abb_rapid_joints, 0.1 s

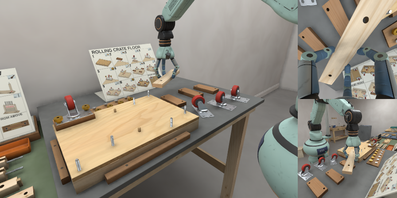R joints 4 40 78 0 54 -32, 582 -45 125, 1 -1 -100, 88 47 1, 59, tips 0 -43 146, 30 18 146, -29 18 146. Torso joints 277. Base. Camera -70 522 352, 76 -53 -39, -59 -81 -5
MoveAbsJ [4.1,40.0,77.7,0.2,53.8,-32.3], vmax, fine, tool0;
g_MoveTo 58.8;
Set_thumb [0.0,-43.1,146.5];
Set_index [29.7,17.7,145.6];
Set_middle [-29.5,17.8,145.7];
Set_torso [277.0];
Set_base [0.0,0.0,0.0];

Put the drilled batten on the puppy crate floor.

MoveAbsJ [-0.7,34.8,85.5,-0.5,51.7,-37.8], vmax, fine, tool0;
g_MoveTo 43.7;
Set_thumb [0.0,-29.8,143.5];
Set_index [28.4,9.2,144.4];
Set_middle [-27.3,9.9,144.1];
Set_base [-0.1,0.0,0.0];
